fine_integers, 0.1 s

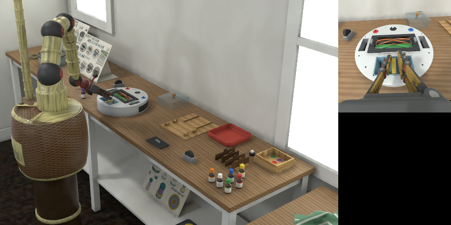R 553 388 108, 82 4 -57, 5 -100 0, 21. Base. Camera -812 -2365 1400, 50 75 -42, 83 -55 0
55277,38803,10797,-27637,-713,-14396,2089,0,0,0

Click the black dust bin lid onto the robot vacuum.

55302,36678,12915,-28101,46,-13942,3389,-2,-9,-1
